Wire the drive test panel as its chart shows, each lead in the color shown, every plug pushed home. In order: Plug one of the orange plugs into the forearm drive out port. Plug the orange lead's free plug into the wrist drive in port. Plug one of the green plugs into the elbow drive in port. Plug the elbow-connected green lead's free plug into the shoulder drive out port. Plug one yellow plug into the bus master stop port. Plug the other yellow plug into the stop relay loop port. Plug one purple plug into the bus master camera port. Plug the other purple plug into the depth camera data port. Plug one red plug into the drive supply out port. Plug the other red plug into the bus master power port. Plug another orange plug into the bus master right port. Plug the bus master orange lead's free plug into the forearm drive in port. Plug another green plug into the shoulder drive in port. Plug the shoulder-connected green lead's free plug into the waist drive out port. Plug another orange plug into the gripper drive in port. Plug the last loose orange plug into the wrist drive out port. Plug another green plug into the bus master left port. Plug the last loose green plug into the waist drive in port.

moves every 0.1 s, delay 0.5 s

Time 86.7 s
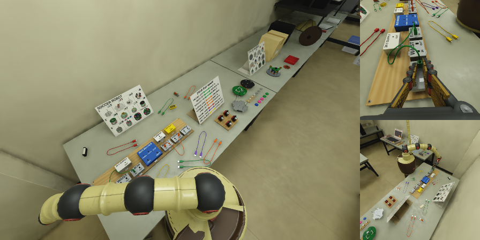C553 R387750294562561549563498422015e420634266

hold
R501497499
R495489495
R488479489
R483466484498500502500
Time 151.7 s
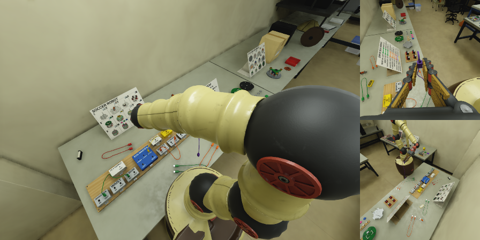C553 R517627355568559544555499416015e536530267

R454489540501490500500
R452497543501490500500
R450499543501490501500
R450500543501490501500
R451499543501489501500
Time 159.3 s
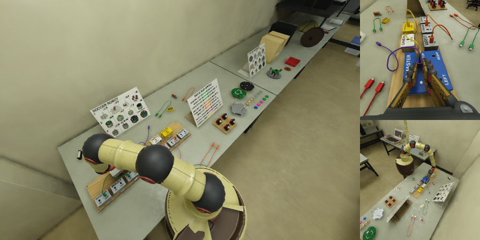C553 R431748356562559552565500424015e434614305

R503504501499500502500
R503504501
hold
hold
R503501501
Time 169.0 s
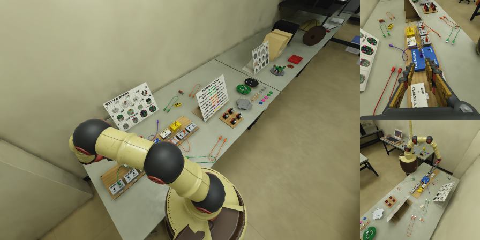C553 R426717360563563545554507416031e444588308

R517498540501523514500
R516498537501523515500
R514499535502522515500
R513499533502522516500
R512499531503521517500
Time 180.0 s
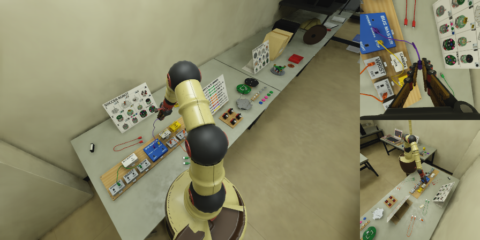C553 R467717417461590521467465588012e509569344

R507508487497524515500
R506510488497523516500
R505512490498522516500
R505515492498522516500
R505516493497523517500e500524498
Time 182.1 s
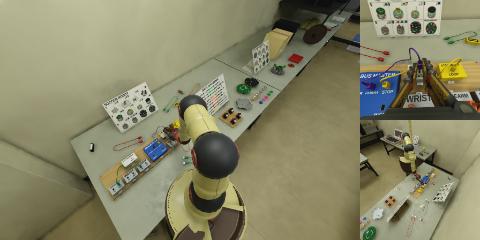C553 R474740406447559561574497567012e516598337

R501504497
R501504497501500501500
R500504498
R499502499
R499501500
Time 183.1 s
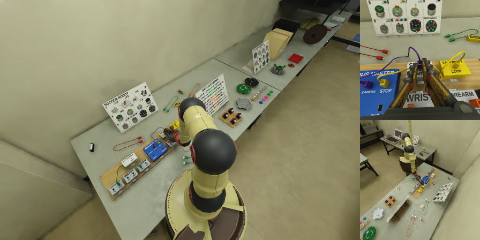C553 R474745405447558561575498566012e516603339

R500502499499500499500
R500503499
R500504499
R500505499499500499500
R500506499
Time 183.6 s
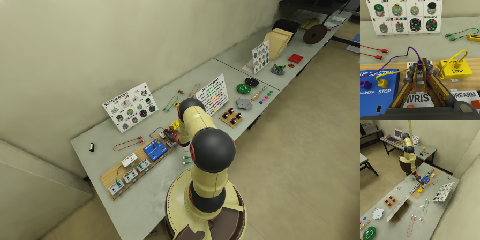C553 R474746406447558562575498566012e516604340

R500506499498500498500
R500507499
R500508499498501498500
R500508499
R500506499
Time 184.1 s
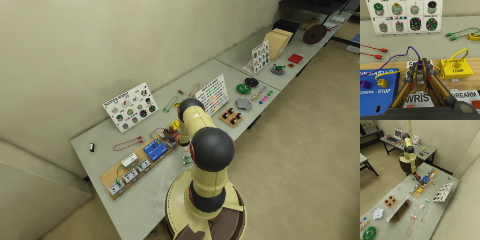C553 R474747406447559561575499567012e515605341

hold
hold
R500502499
R500499499498500499519
R500498499
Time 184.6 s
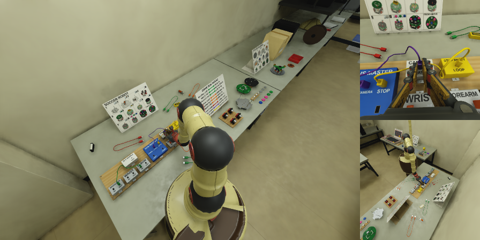C553 R473748407448560561575498566012e514605342

hold
R500499498500500499500
hold
R500498499
hold
hold
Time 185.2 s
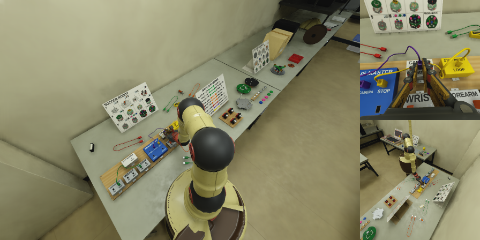C553 R474748406448561560575499566012e515604340

R501497498
R505490493
R511481486
R514468480500498498500
R514459477500496495500
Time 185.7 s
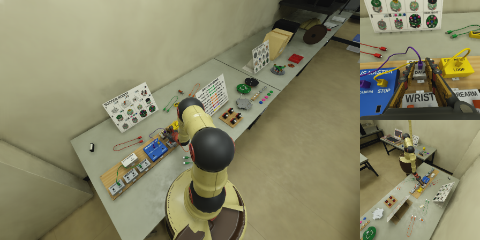C553 R474748405448561560575499566031e515604340

R506450482499494489500
R494447487498491485500
R477452495497489482500
R464463499497488480500
R454475502497488479500
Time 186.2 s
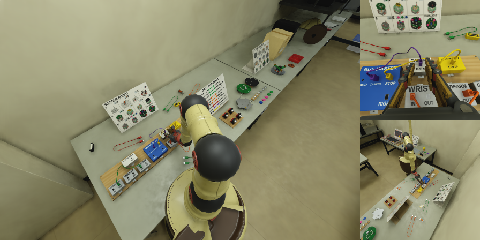C553 R479736398449563559573496568031e519591333

R451483502497488478500
R452490501497487478500
R453493502497487479500
R454497501497487479500
R454498502497487479500
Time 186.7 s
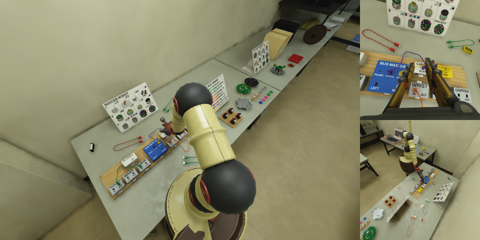C553 R467716396463580548555478580031e511568318

R455501501497487479500
R455503502497487479500
R456507501497488479500
R457512501497488479500
R460521501497487479500
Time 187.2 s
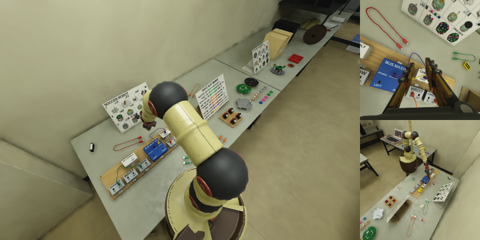C553 R442714397488592537524466591031e492568320

R464530502498487480500
R474540502498488481500
R483547501498489482500
R490549501499490484500
R493547501499492488500e471561506
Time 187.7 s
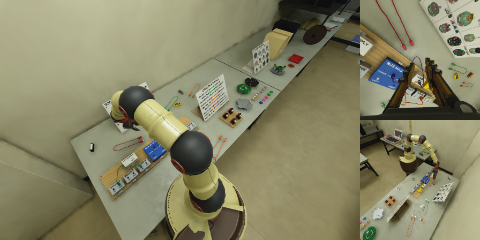C553 R418722398521593532486471595031e466583327

R496540500500494492500e478550506
R499533501500496496500
R501524500
R502514501
R501505500
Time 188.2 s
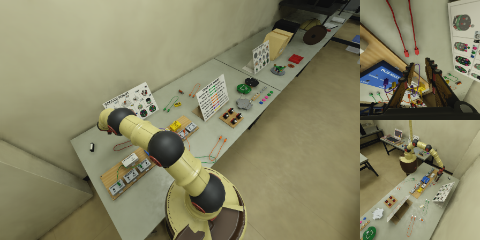C553 R410744398541585533464482591031e447614331

hold
hold
hold
hold
hold
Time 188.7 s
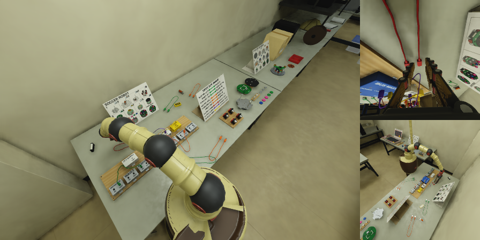C553 R409756399543583534460483590031e443625332

R503498501
hold
hold
R502498500
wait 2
R502499500
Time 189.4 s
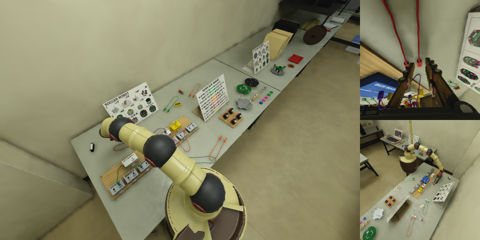C553 R410756399543584535460483590031e444625332

R503501501
R504503501
R505504501
R505503501
R504503501
R504503501501500501500
R504503501
R504503501
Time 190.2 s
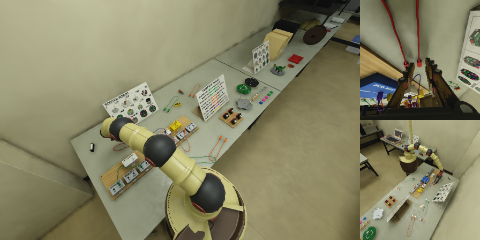C553 R410758399543584535460483590031e444626332

R504502502
R505502502
R506502502
R506502502
R505502502
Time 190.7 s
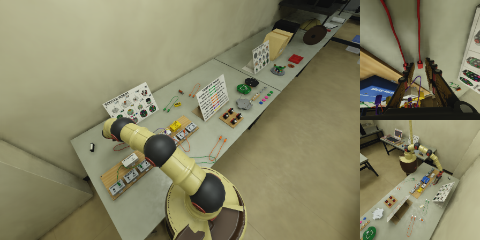C553 R412760400542584535460482590031e444628333

R505501502
R501498500
hold
hold
R502498499
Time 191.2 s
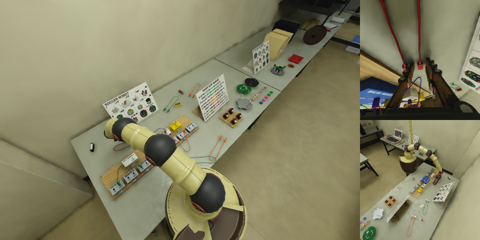C553 R414762401542584535460482590031e445629334

hold
hold
R501498500500500500469
hold
hold
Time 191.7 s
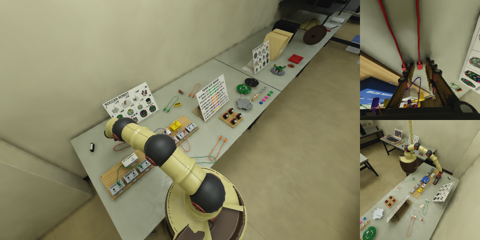C553 R414762401542584535460482590031e445628334

hold
hold
hold
hold
hold
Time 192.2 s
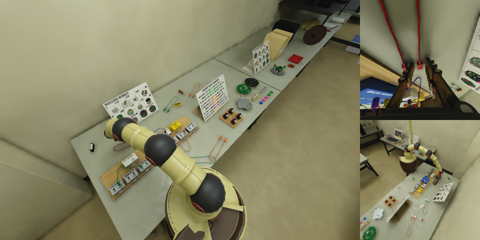C553 R414762401542584535460482590030e445629334

hold
hold
hold
R502496500
R502492499
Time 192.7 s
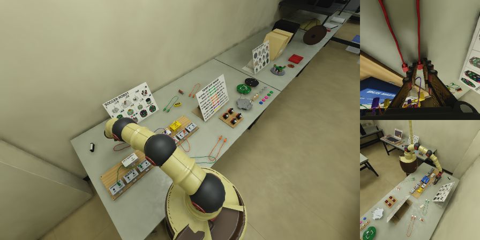C553 R414762401542584535460482590015e445629334

R501484500
R501477500
R502477500
R502481499
R502488499
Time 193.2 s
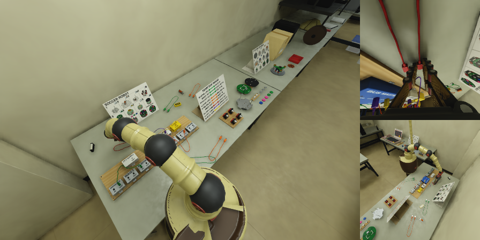C553 R414762401542584535460482590015e445627334

hold
hold
hold
R502482500500500502500
R504466498501500504500
